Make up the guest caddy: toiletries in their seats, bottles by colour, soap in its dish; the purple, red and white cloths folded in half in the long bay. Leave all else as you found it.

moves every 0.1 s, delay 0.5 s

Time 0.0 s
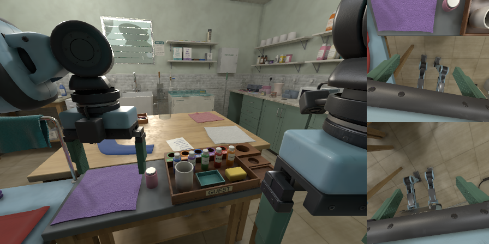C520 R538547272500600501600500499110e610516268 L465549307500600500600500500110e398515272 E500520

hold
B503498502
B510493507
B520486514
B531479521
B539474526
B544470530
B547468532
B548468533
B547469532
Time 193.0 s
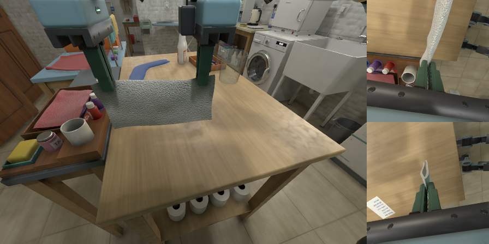C542 R511534316500600499516499401005e579504293 L465533309500600500515500401004e406508268 E491542

hold
hold
hold
hold
hold
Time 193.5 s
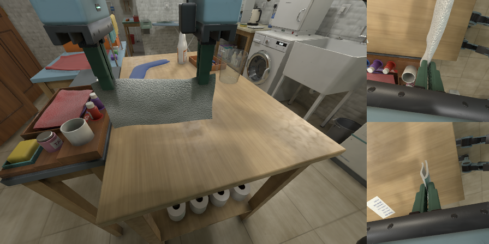C542 R511534316500600499516499401005e579504292 L465533309500600500515500401004e407507268 E491542

B500502499
B499505496
B498508494
L499500499 B497510492
B497512491
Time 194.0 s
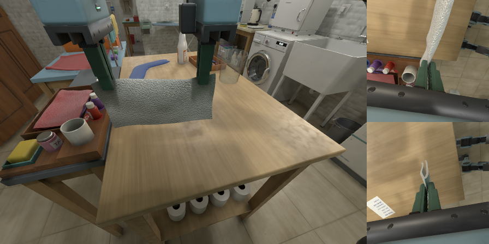C542 R511534316500600499516499401005e579504292 L465533309500600500515500401004e407507268 E491542

B497515488
B496518486
B495520485
B495522483
B494524481
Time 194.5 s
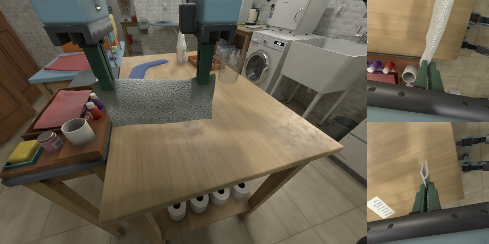C542 R511534316500600499516499401005e579504292 L465533309500600500515500401004e407507268 E491542

B494527479
B494529478
B493530477
R500500500500501500500 B493532476
R500499500 B493534474
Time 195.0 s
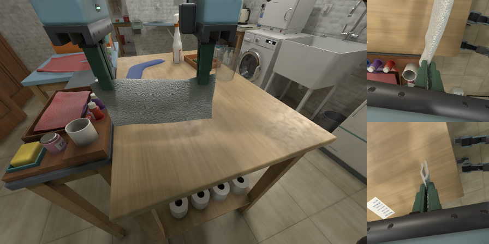C542 R511534316500600499516499401005e579504293 L465533308500600500516500401004e406507268 E491542

L499500500501501500500 B492535473
B492536472
B492537471
B492538470
B491539470
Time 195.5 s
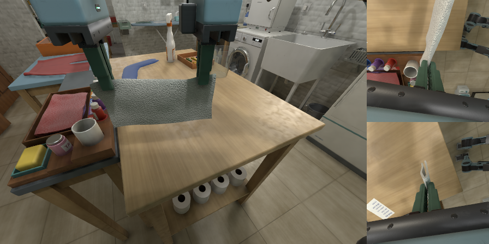C542 R511534316500600499516499401005e579504292 L465533308500600500516500401004e406507268 E491542

B491540470
B491540469
B492540469
B492540469
B491540469
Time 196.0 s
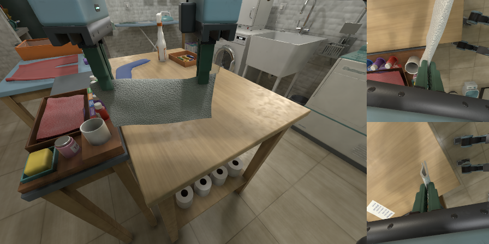C542 R511533316500600499515500401005e579504293 L465533308500600500515500401004e406507268 E491542

B491540469
B491540470
B492539471
B492537471
B492536471
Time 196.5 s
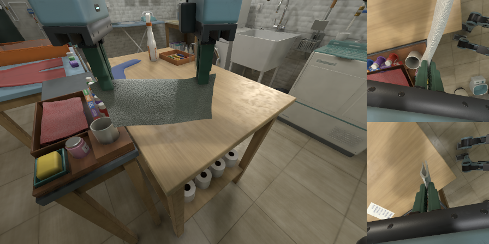C542 R511533316500600499515500401005e579504292 L465533308500600500515500401004e406507268 E491542

B492535473
B493534474
B493533475
B493531476
B493529478
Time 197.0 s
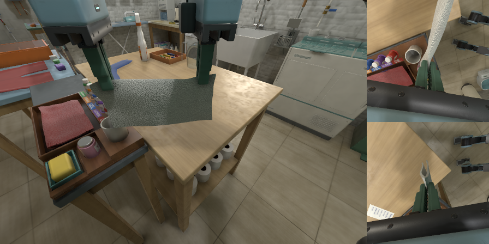C542 R511533316500600499515499401005e579504292 L465533308500600500515500401004e406507268 E491542

B494527479
B494525481
B495523482
B495520484
B496518486
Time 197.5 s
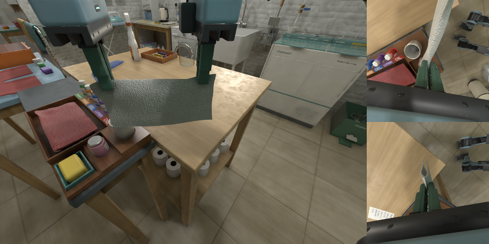C542 R511533316500600499515499401004e580504292 L465533308500600500515500401004e406507268 E491542

B496516488
B497513490
B498511492
B498508494
B499505496
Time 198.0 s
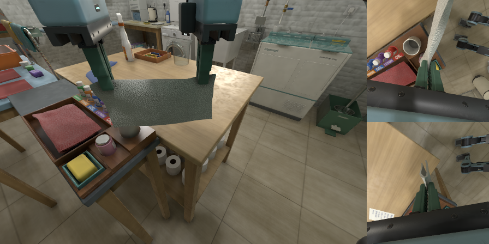C542 R511533316500600499515499401004e580504293 L465533308500600500515500401004e406507268 E491542

B499503498
hold
B500502498
B500504497
B500506496
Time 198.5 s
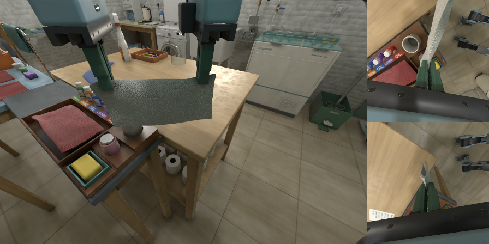C542 R511533316500600499515499401004e579504292 L465533308500600500515500401004e406507268 E491542

B500508496
B500510494
B500512493
B500514492
B500516490
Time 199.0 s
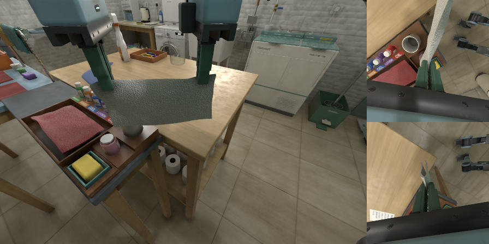C542 R511533316500600499515499401004e579504292 L465533308500600500515500401004e406507268 E491542

B500518489
B500520488
B500521488
B501522487
B501524485
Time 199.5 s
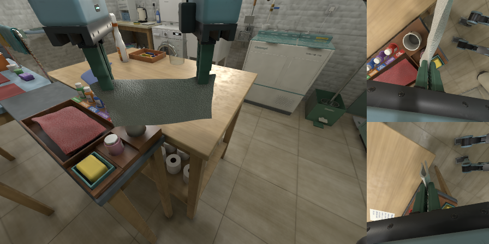C542 R511533316500600499515499401004e579504292 L465533308500600500515500401004e406507268 E491542

B500526484
B500528483
B500529483
B500531482
B501532481
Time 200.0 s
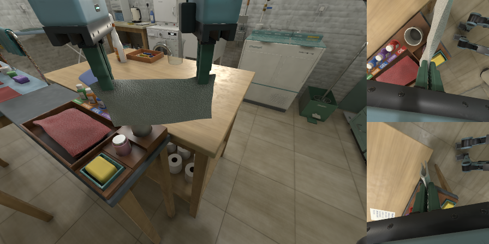C542 R511533316500600499515500401004e579504293 L465533308500600500515500401004e406507268 E491542

B501533480
B501534479
B500535479
B500537478
B501537478
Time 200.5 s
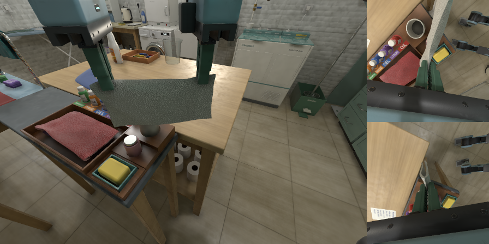C542 R511533316500600499515500401004e579504292 L465533308500600500515500401004e406507268 E491542

B501538477
B501539477
B501539477
B501540476
B500540476
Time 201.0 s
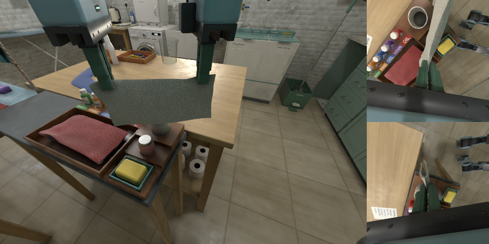C542 R511533316500600499515500401004e579504292 L465533308500600500515500401004e406507268 E491542

B500540476
B501540476
B501540476
B501541475
B501541475
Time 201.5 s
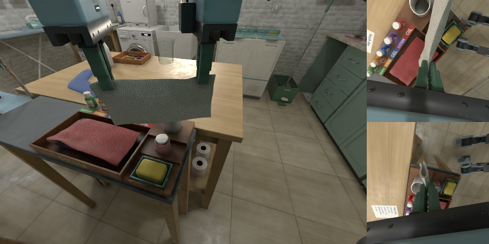C542 R511533316500600500515500401004e579504293 L465533308500600500515500401004e406507268 E491542

B501541476
B501540476
B501539476
B500539476
B500539477
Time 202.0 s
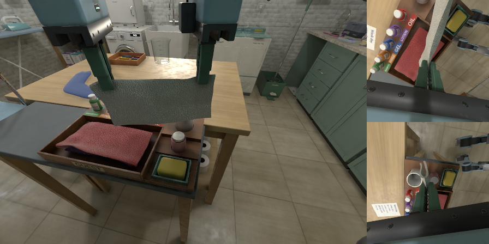C542 R511533316500600499515499401004e579504292 L465533308500600500515500401004e406507268 E491542

B501538477
B501537478
B501536479
B500535479
B500535479
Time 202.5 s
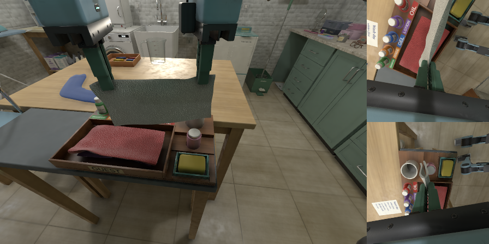C542 R511533316500600499515499401004e579504292 L465533308500600500515500401004e406507268 E491542

B500534480
B501532481
B501530482
B501529482
B500528483
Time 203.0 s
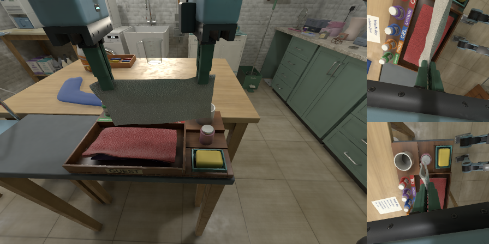C542 R511533316500600499515499401004e579504292 L465533308500600500515500401004e406507268 E491542

B500527484
B500525485
B500523486
B500521487
B500520489
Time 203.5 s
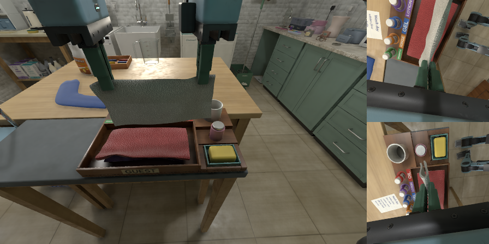C542 R511533316500600499515499401004e579504292 L465533308500600500515500401004e406507268 E491542

B500518490
B500516490
B500514491
B500512493
B500511494
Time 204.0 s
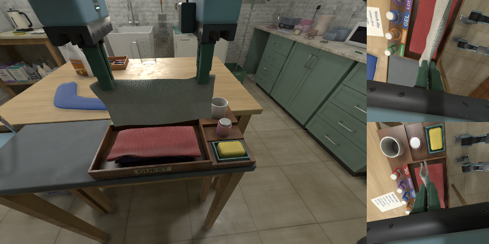C542 R511533316500600499515499401004e579504292 L465533308500600500515500401004e406507268 E491542

B500509495
B500506496
B500504497
hold
hold
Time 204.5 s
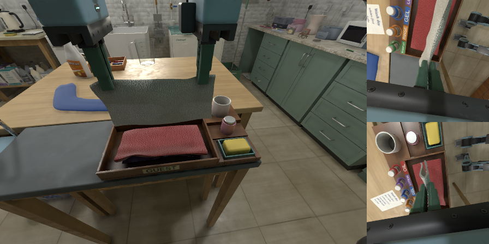C542 R511533316500600499515499401004e579504292 L465533308500600500515500401004e406507268 E491542

hold
hold
hold
hold
hold
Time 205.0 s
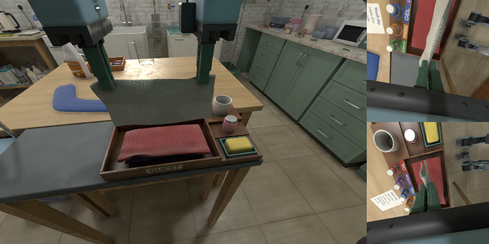C542 R511533316500600499515499401004e579504292 L465533308500600500515500401004e406507268 E491542

hold
hold
R499501502 L499501502
R499502505 L499502505
R498504509501501500500 L498504510501501500500
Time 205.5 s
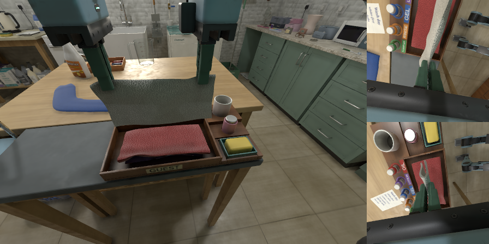C542 R511533316500600499515499401004e579504292 L465533308500600500515500401004e406507268 E491542

R496506512502501500500 L497506513
R495507514 L496506515502501500500
R496507515502500500500 L495507516
R496507516502500501500 L495507516502500501500
R496508516502501501500 L496508516
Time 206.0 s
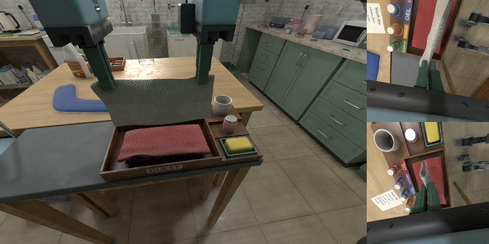C542 R511534317500600499515499401004e579504293 L465533309500600500515500401004e406508269 E491542

R496510514502501501500 L497510515502501500500
R497512512503501500500 L497512513503501500500
R498514510503500500500 L497514510503501501500
R498515509503500501500 L499515508503501501500e498504501
R499516508504500501500 L499516508504500500500e495505500
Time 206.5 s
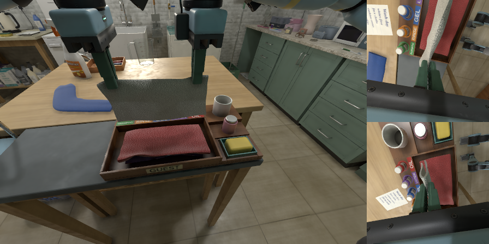C542 R509537324500600502515502401004e576507294 L463537317500600503515503401004e408510270 E491542

R499517506504500501500 L499516506504500500500e494506500
R499516501504501501500 L499517501504500501500
R501516497504501501500 L501517497504501501500
R502514493505500501500 L501515493505501501500
R502513489505500501500 L501513490505500500500
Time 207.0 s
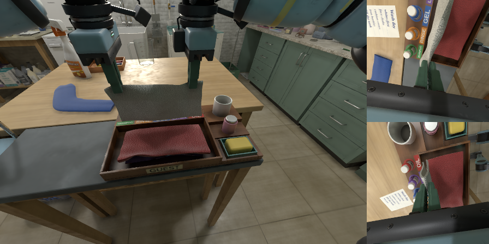C542 R507544331499600507515507401004e575510296 L462543324499600507514507401004e408513272 E491542

R502512488505500501500 L502511488505500500500
R502511487505500500500 L502510487505500501500
R502510487505500500500 L502510487505500501500
R502510487505500501500e509498497 L502511486505500501500
R502510487504500501500 L502511487505500501500
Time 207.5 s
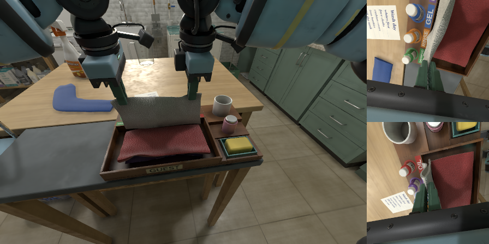C542 R507553331497599515514515402004e579514297 L461552324498599515514515402004e403517271 E491542

R502510487504500501500 L502510487504500501500
R502511487505500501500 L501511487504500501500
R502511487505500501500 L502511488505501500500
R502511487505500501500 L502511488505501500500e495500496
R502511488505500501500 L502511487505500501500
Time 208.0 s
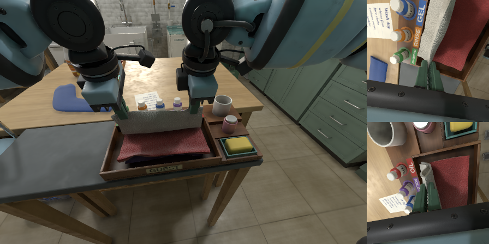C542 R508559324496597524514524404004e585514296 L463558317496597524514524404004e397519269 E491542

R503511488505500500500 L502511487505500501500
R503512488504500500500 L501511488504500501500
R502512489504500501500 L501512489504500501500
R502512489503500501500 L502512489504500501500
R502511489503500500500 L502512489503500500500
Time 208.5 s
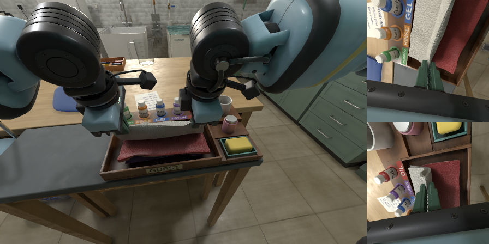C542 R509565317495594532514533407004e589515295 L464564310496594532514533406004e394521267 E491542

R501510490503501500500 L501511490503500500500
R501508493503501500500 L501508493
R501506496 L501505496502500501500
hold
R500501499 L500501499
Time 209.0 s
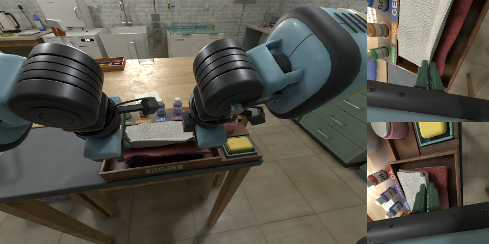C542 R510571311494592539514540409004e590517295 L465571304494591540513540409004e392522266 E491542

hold
hold
R500500499 L500500499
R500501498
R500501498 L500501498
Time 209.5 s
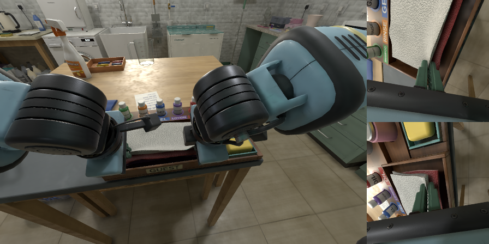C542 R511575307494590543513543411004e589518296 L465574300493590543513544411004e392524266 E491542

R500501499500499501514 L500501498500500499514
Re502497498
R501500499500500500500
hold
R500500500
hold
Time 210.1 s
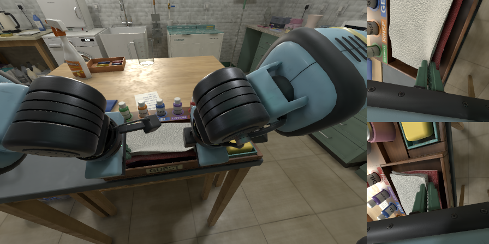C542 R511575307494590543513543411004e589518296 L465575300493590543513544411006e392524266 E491542

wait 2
R500497498 L501497498
R501494496500500500503 L501494496500500501503
R502489493 L501489493
R502484491 L501484491500500500504
R501481493 L501480493499500500500
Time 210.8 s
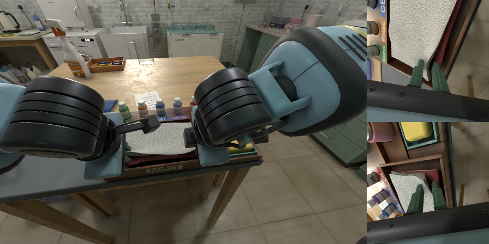C542 R511575306493590543513543411018e590517295 L465575300494590543514544411018e392524266 E491542

R501480496498500499511 L500480495497500500509e501486495
R501482499493500498500 L500483498493500499500
R501485500489500498508 L499485500489500498509
R501485503487501498500 L498484503487500498500
R501482504486501498509 L498482504486500498509
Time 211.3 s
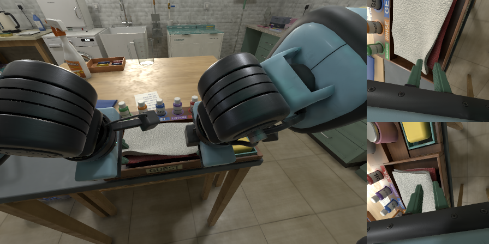C542 R511570303493590543513544411021e590514294 L465569296494590543513544411023e392521266 E491542

R501480504486500498500 L498480504486500498500
R501479504487499498508 L498479504487500498507
R501481505488500498500e494495500 L498481504488500498500
R501482504489500498503e492494500 L498483504489500498503
R501487503491500499500 L498487503491500499500
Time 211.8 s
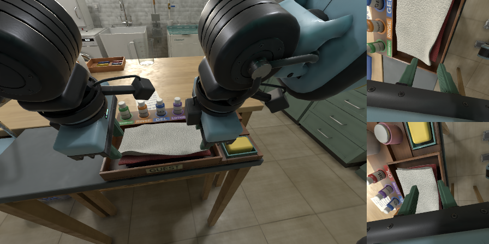C542 R512560303496596527514527405047e591511293 L465559296496596527514527405047e392517264 E491542

R500492502494500499500 L499492502494500500500
R500496501 L500496501
hold
hold
hold
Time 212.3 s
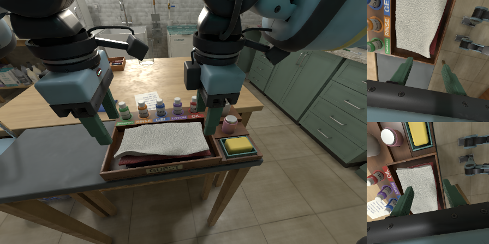C542 R513550305499600504515504401061e588510293 L464549298500600504514504401060e396515266 E491542

L500505500500499500493
L501510500500499500476
L501517501
L502522502500500500460e498508502
L502527502500500499460e497510502
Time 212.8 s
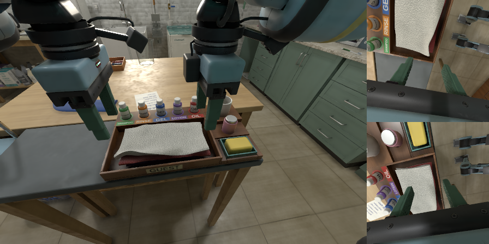C542 R513548306500600500515500401061e587510294 L464548298499600500514500401060e397515267 E491542

L502529501500500499462
L501529501
L501529501
L500522500
L500514499
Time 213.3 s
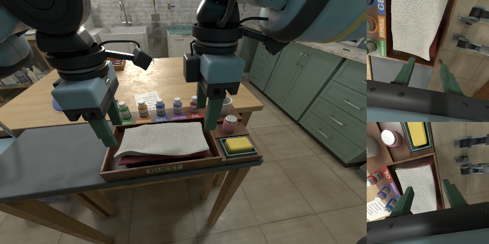C542 R513548306500600500515500401061e587510293 L464556299500600500515500401044e396518267 E491542

L500507500
hold
L500500500
hold
hold
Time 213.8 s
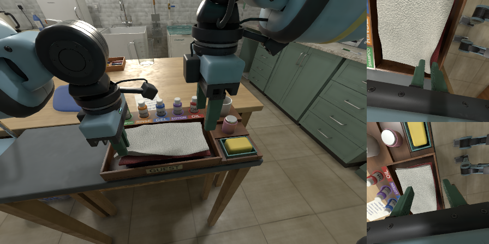C542 R513549306500600500515500401061e587510293 L465570299500600500515500401014e395525269 E491542

L500502500
L500504500
L500506499
L500506499
L500506499
L500506499500500501500
L500506499
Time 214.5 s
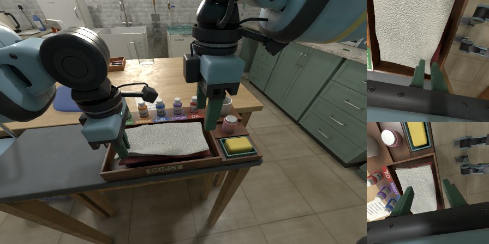C542 R513549306500600500515500401061e587510294 L465571299500600500515500401014e394527269 E491542

L500505499
L500505499
L500505500
L500504500
hold
